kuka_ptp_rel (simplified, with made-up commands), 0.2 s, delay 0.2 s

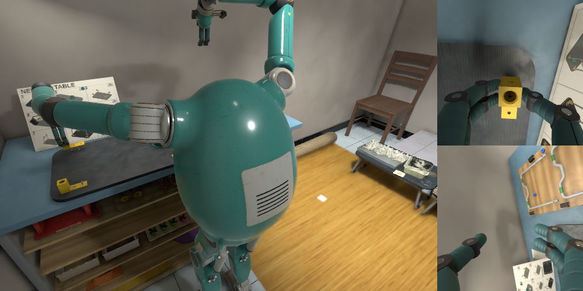R joints 155 63 -82 116 96 -104 -83, 397 -127 1340, 75 -24 -62, -59 18 -79, 69, tips 0 -44 145, 12 43 147, -12 43 147. L joints 83 63 -64 42 -92 90 -6, 583 494 925, -1 1 -100, 100 -5 -1, 23, tips 0 21 144, 12 -20 146, -12 -20 146. Torso joints 466. Base. Camera -548 377 1466, 72 -44 -54, -53 -85 -1

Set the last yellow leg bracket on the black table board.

R: GRIP(69.6)
L: PTP_REL {A1 0.04, A2 -0.49, A3 -0.07, A4 -1.38, A5 -0.08, A6 -0.20, A7 -0.92}
L: GRIP(8.7)
